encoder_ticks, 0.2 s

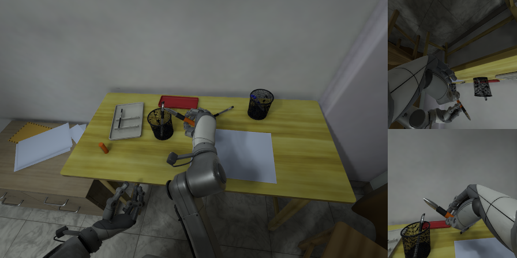R joints 3 8 -27 121 -21 -40 65, 606 -90 155, 64 54 -54, 76 -34 56, 9, tips 16 33 135, 25 59 135, 5 59 134, -12 69 132. L joints -29 17 -48 126 -38 -24 -120, 392 62 52, 95 -18 27, -14 51 85, 30, tips 15 -27 134, 26 -73 135, 6 -74 135, -11 -43 71. Torso joints 652. Base. Camera 199 -199 627, 61 14 -78, 16 -99 -6
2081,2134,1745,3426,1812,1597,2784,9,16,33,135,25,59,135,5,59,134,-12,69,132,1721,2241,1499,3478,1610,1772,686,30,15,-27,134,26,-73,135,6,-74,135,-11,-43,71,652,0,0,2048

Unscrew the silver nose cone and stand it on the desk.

2065,2113,1762,3413,1736,1614,2850,0,24,74,116,20,34,122,6,46,127,-11,69,132,1767,2275,1503,3467,1615,1845,673,30,15,-27,134,26,-73,135,6,-74,135,-11,-43,71,652,0,0,2048
